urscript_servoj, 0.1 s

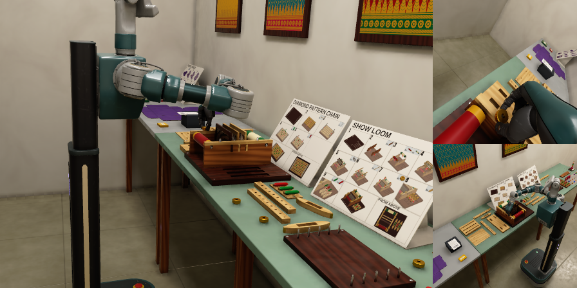R joints 80 18 -84 99 97 -61 -27, 415 160 941, -1 0 -100, -26 97 0, 11, tips 13 28 125, 17 65 126, 6 44 69, -10 42 62, -22 40 56. Torso joints 673. Base. Camera -182 -1612 1348, 33 91 -25, 94 -33 5
servoj([1.3928, 0.3059, -1.4690, 1.7361, 1.6942, -1.0599, -0.4778])
rq_move(225)
set_thumb([0.013, 0.028, 0.125])
set_index([0.017, 0.065, 0.126])
set_middle([0.006, 0.044, 0.069])
set_ring([-0.010, 0.042, 0.062])
set_little([-0.022, 0.040, 0.056])
set_torso([0.673])
set_base([0.000, 0.000, 0.0000])

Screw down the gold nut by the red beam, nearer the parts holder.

servoj([1.3939, 0.3062, -1.4693, 1.7371, 1.6934, -1.0604, -0.4754])
rq_move(254)
set_thumb([0.017, 0.027, 0.125])
set_index([0.015, 0.066, 0.126])
set_ring([-0.010, 0.042, 0.061])
set_little([-0.022, 0.040, 0.055])
set_base([0.000, 0.000, -0.0001])
